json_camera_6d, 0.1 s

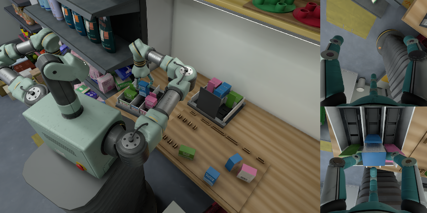R -102 -116 1128, 0 66 75, 49 66 -58, 45, tips 0 -34 147, 31 18 146, -19 11 143. L -509 -151 1091, 0 66 75, 97 -17 15, 142, tips 0 82 147, 71 -41 147, -71 -41 147. Base. Camera 929, 1 -66 -75
{"right": {"position": [-0.102, -0.116, 1.128], "rotation": [0.874, -0.363, 0.323, 0.486, 0.656, -0.578], "gripper": 0.045, "thumb": [0.000, -0.034, 0.147], "index": [0.031, 0.018, 0.146], "middle": [-0.019, 0.011, 0.143]}, "left": {"position": [-0.509, -0.151, 1.091], "rotation": [-0.224, -0.735, 0.640, 0.975, -0.166, 0.150], "gripper": 0.142, "thumb": [0.000, 0.082, 0.147], "index": [0.071, -0.041, 0.147], "middle": [-0.071, -0.041, 0.147]}, "base": [0.000, 0.000, 0.000]}

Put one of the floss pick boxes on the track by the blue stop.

{"right": {"position": [-0.102, -0.112, 1.135], "rotation": [0.880, -0.360, 0.309, 0.474, 0.660, -0.582], "gripper": 0.029, "thumb": [0.000, -0.024, 0.144], "index": [0.021, 0.006, 0.142], "middle": [-0.018, 0.010, 0.143]}, "left": {"position": [-0.510, -0.151, 1.091], "rotation": [-0.224, -0.735, 0.640, 0.975, -0.165, 0.151], "gripper": 0.142, "thumb": [0.000, 0.082, 0.147], "index": [0.071, -0.041, 0.147], "middle": [-0.071, -0.041, 0.147]}, "base": [0.000, 0.000, 0.000]}
